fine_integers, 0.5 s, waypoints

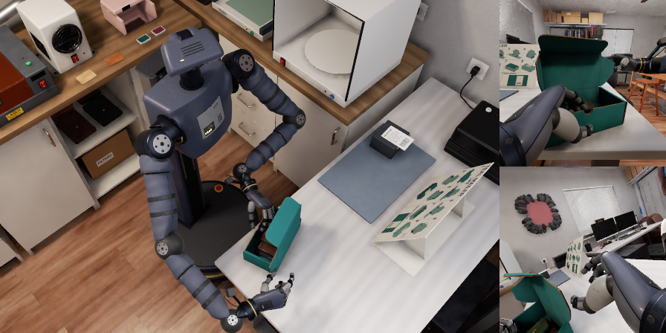R 603 -257 949, -19 93 -31, 85 31 42, 32, tips 15 14 124, 15 79 125, 7 44 74, -10 40 66, -21 39 60. L 406 -119 858, 39 -66 -64, -90 -13 -42, 30, tips 15 -24 124, 21 -69 125, 4 -69 125, -12 -70 122, -28 -72 109. Base. Camera 869 -772 2418, -34 45 -82, 81 59 -1
60264,-25749,94907,-9183,-18711,-12010,3197,1519,1425,12391,1492,7885,12524,655,4360,7415,-1008,4011,6596,-2133,3947,5990,40644,-11902,85818,18546,-19404,12274,2995,1511,-2406,12428,2064,-6873,12540,388,-6928,12543,-1242,-6990,12157,-2751,-7186,10882,0,0,0

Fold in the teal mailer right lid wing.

60109,-25112,94484,-9204,-18738,-12020,3206,1513,1395,12365,1513,7904,12522,655,4373,7356,-1012,4018,6585,-2114,3931,5916,40631,-11898,85796,18545,-19406,12273,3029,1519,-2380,12433,2062,-6889,12544,420,-6907,12564,-1244,-6988,12161,-2745,-7173,10881,2,3,-1
